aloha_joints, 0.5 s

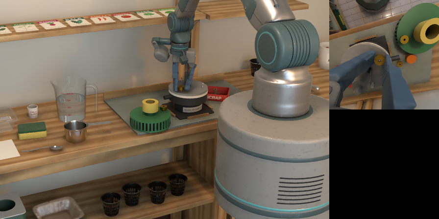R joints -17 55 91 1 34 29, 608 176 119, 1 1 -100, 23 97 1, 23. Torso joints 326. Base. Camera -1252 515 867, 90 -14 -41, -15 -99 2
[-0.292, 0.952, 1.589, 0.015, 0.587, 0.512, 0.26, 0.326, 0.000, 0.000, 0.000]

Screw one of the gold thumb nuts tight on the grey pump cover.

[-0.275, 0.962, 1.566, 0.008, 0.604, 1.651, 0.20, 0.326, 0.000, 0.000, 0.000]
